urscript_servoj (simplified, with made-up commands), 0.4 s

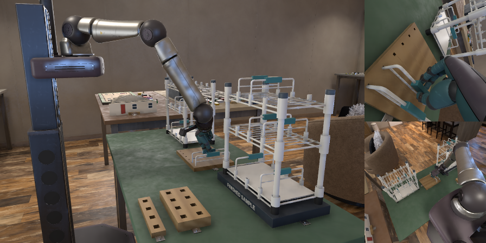R joints 40 94 9 55 -135 -50 5, 569 -191 68, 42 0 -91, -1 100 0, 10, tips 15 32 125, 24 56 126, 6 57 126, -10 40 66, -21 39 60. Torso joints 888. Base. Camera 83 -1282 481, 31 92 -23, 95 -32 -1
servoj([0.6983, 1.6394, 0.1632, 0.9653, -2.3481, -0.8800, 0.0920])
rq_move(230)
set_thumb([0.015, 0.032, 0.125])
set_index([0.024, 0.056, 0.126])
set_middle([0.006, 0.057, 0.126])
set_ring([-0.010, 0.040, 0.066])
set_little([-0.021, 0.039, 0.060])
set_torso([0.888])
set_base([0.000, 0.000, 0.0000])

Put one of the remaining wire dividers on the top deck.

servoj([0.6983, 1.6252, 0.1633, 0.9811, -2.3464, -0.8777, 0.0918])
rq_move(255)
set_thumb([0.016, 0.044, 0.122])
set_index([0.023, 0.053, 0.124])
set_middle([0.006, 0.053, 0.124])
set_ring([-0.009, 0.040, 0.061])
set_little([-0.020, 0.039, 0.055])
